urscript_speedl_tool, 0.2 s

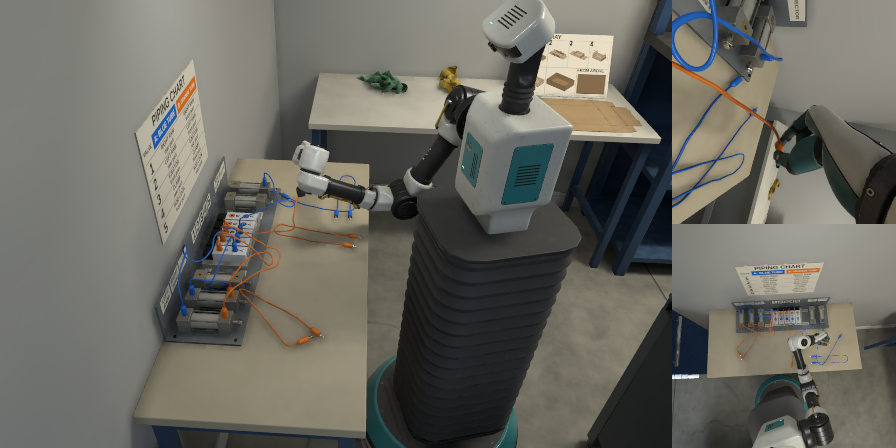R -49 856 1403, 46 61 65, -82 0 57, 2, tips 15 35 124, 16 58 126, 6 45 63, -10 43 56, -22 42 50. Base. Camera 1864, 1 61 79, 100 -2 0

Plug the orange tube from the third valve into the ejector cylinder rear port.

speedl(in_tool([-0.113, 0.047, -0.169, 0.00, 0.00, 0.00]), a=5)
rq_move(255)
set_thumb([0.001, -0.011, 0.002])
set_index([-0.001, 0.013, 0.003])
set_middle([0.000, 0.000, 0.000])
set_ring([0.000, 0.000, 0.000])
set_little([0.000, 0.000, 0.000])
set_base([0.000, 0.000, 0.00])
